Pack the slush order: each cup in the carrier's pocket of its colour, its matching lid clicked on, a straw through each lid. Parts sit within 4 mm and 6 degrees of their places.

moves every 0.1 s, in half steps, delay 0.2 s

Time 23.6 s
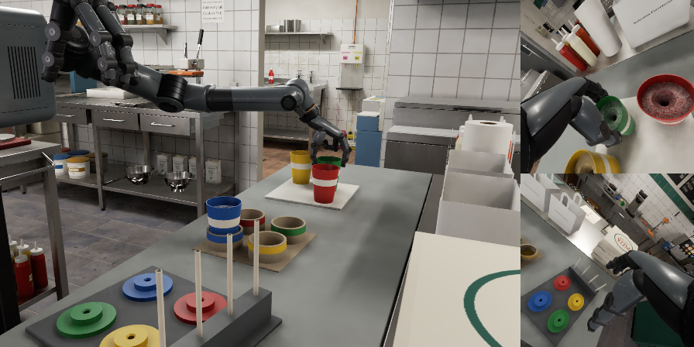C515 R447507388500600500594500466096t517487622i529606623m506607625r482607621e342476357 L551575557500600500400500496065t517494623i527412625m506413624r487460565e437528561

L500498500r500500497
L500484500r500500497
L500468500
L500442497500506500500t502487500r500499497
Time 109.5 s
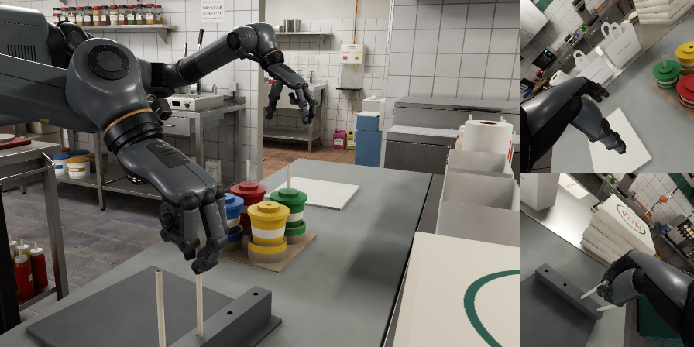C515 R481556367500600500587500451006t525541622i525559622m506567624r487540567e370494360 L519538529500600500414500550092t517508623i529399625m506399625r487460566e425521582

R502432564500488500500
R502450591499484501500e516478509
R500470608499484501500e522482511
R501482610500484500500e528490514
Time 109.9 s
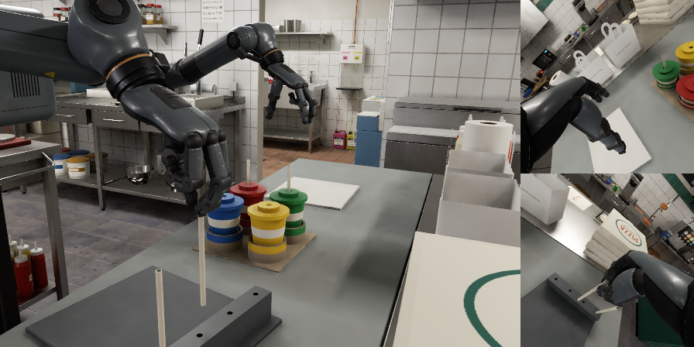C515 R481540376501600500590499456006t525541622i525559622m506567624r487540567e370489360 L519538529500600500414500550092t517508623i529399625m506399625r487460566e425521582

R502484612501482501500
R501484610501482501500
R501484610500482500500
R501484610500482500500e541494526
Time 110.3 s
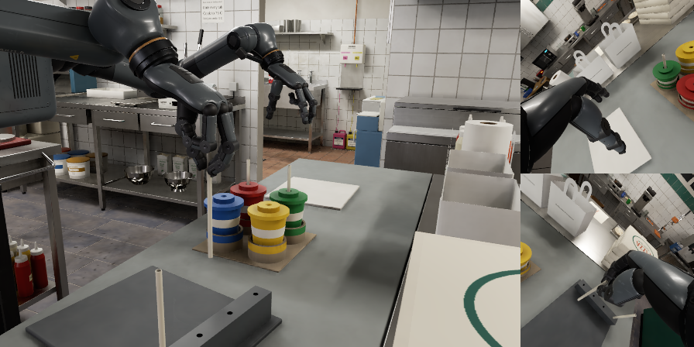C515 R481536400500600500595500467006t525541622i525559622m506567624r487540567e376486363 L519538529500600500413500550092t517508623i529399625m506399625r487460566e425521582

R501482610501482501500e543488530
R501484610501484501500
R501484613501484499500
R501484610501482499500
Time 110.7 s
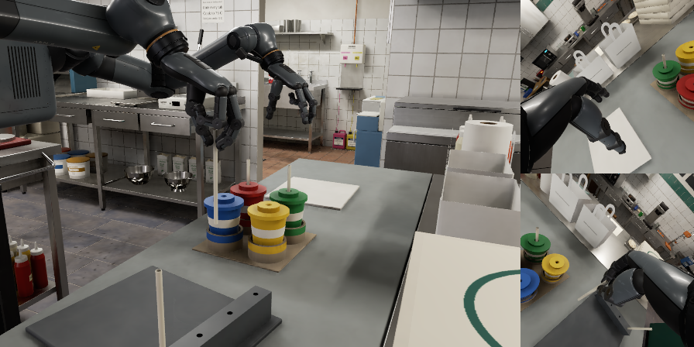C515 R481533424500600500598500480006t525541622i525559622m506567624r487540567e385485368 L519538529500600500413500550092t517508623i529399625m506399625r487460566e425521582

R500484608500482500500
R501484598500484500500e542490546
R501488586500486500500e535490542
R499490564500490500500e526492534
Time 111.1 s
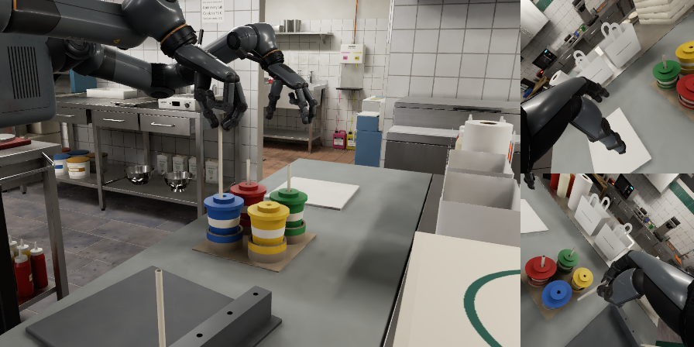C515 R481530445500600500600500491006t525541622i525559622m506567624r487540567e395485378 L519538529500600500413500550092t517508623i529399625m506399625r487460566e425521582

R499494540501494499500
R500496518
hold
hold
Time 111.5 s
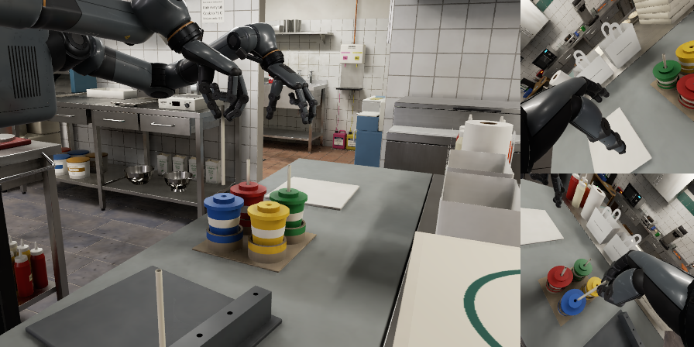C515 R481528459500600499600500499006t525541622i525559622m506567624r487540567e401483385 L519538529500600500413500550092t517508623i529399625m506399625r487460566e425521582

hold
R501510499
R501518499
R500522497
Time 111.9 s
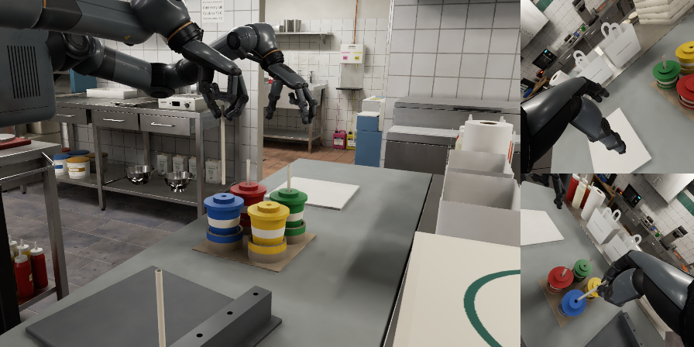C515 R481528460501600500600499499006t525541622i525559622m506567624r487540567e402483385 L519538529500600500414500550092t517508623i529399625m506399625r487460566e425521582

R499520499
R499520499
R500518500
R500518500
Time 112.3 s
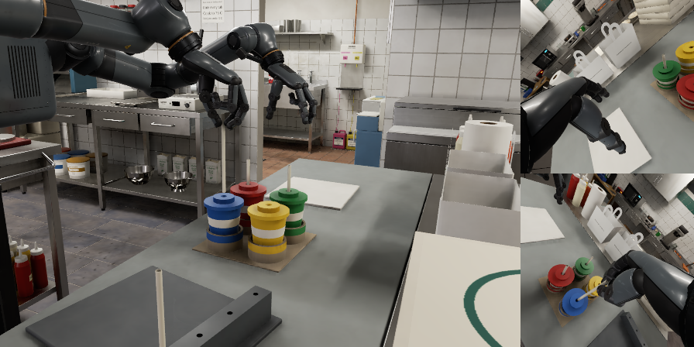C515 R481532460501600500600499499006t525541622i525559622m506567624r487540567e402486385 L519538529500600500414500550092t517508623i529399625m506399625r487460566e425521582

R500522500
R500528500499500501500
R500534500
R500542500e501512501
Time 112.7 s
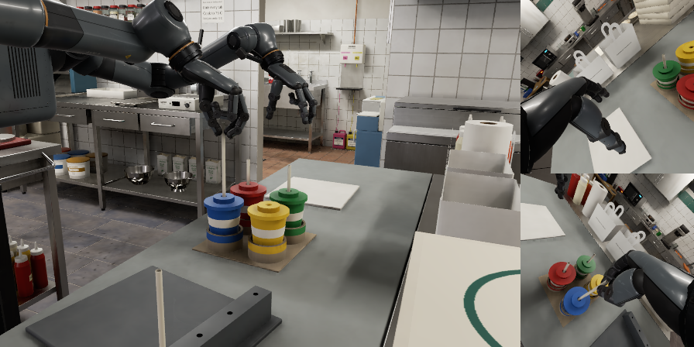C515 R481537460500600500600500499006t525541622i525559622m506567624r487540567e402488385 L519538529500600500414500550092t517508623i529399625m506399625r487460566e425521582

R500552500
R500556500
R500560500
R499558499
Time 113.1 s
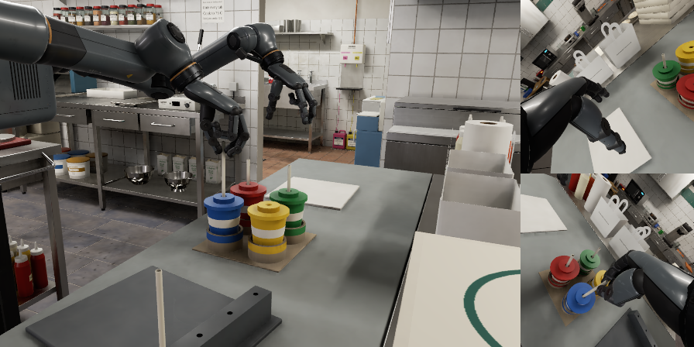C515 R482547460500600499600500499006t525541622i525559622m506567624r487540567e402491385 L519538529500600500413500550092t517508623i529399625m506399625r487460566e425522582

R499546499
R499532499
R500520500
hold
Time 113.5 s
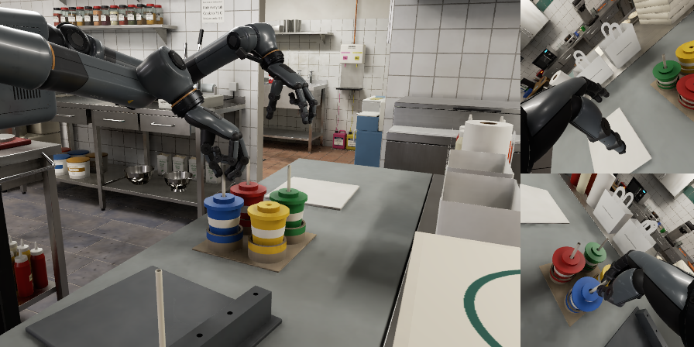C515 R482557460500600499600500499006t525541622i525559622m506567624r487540567e403498386 L519538529500600500413500550092t517508623i529399625m506399625r487460566e425521582

hold
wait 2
Rt500504499i500497499
Rt500501500i500499500
Rt500499500i500501500m500501500
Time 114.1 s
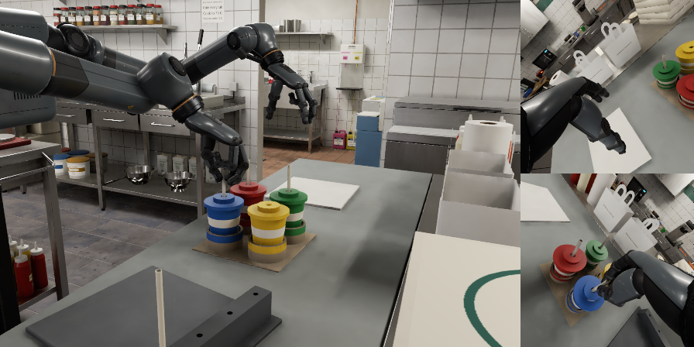C515 R482560460500600499600500499006t525541622i525559622m506567624r487540567e403499386 L519538529500600500413500550092t517508623i529399625m506399625r487460566e425521582

Rt500499500i500501500m500502500
Rt500498500i500502500m500503500
R499494499t500498500i500502500
R500482500m500500499
